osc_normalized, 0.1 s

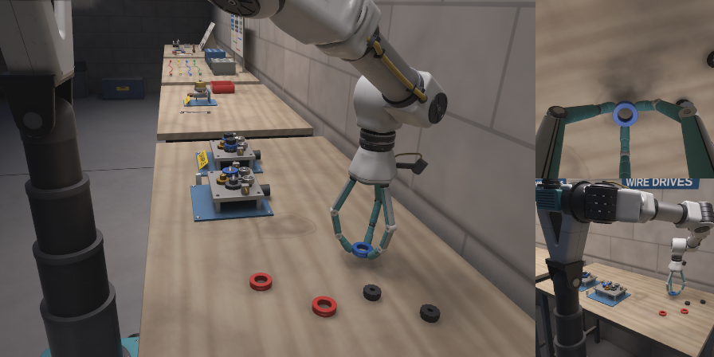R 603 -208 854, 0 1 -100, -66 -75 0, 34, tips 0 -23 199, 21 12 199, -21 12 199. Base. Camera 308 -872 1281, 15 91 -38, 99 -15 2

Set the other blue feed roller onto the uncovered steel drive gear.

[-0.084, 0.101, 0.058, 0.000, 0.000, 0.000, 0.78, 0.000, 0.000, 0.000, 0.000, 0.000, 0.000, 0.000, 0.000, 0.000, 0.000, 0.000, 0.000]
